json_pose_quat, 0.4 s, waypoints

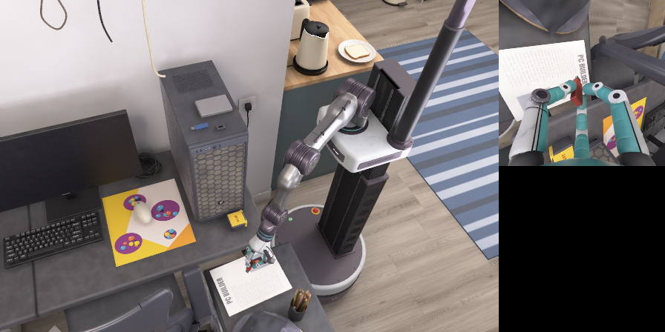R 515 246 190, 46 25 -85, 78 -57 26, 13, tips 0 -16 123, 7 4 120, -14 8 123. Camera 808 846 1584, -25 -57 -78, -93 36 4
{"arm": {"position": [0.515, 0.246, 0.190], "rotation": [0.004, 0.842, 0.466, 0.273], "gripper": 0.013, "thumb": [0.000, -0.016, 0.123], "index": [0.007, 0.004, 0.120], "middle": [-0.014, 0.008, 0.123]}}

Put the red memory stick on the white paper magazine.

{"arm": {"position": [0.515, 0.246, 0.089], "gripper": 0.001, "thumb": [0.000, -0.010, 0.121], "middle": [-0.009, 0.003, 0.121]}}
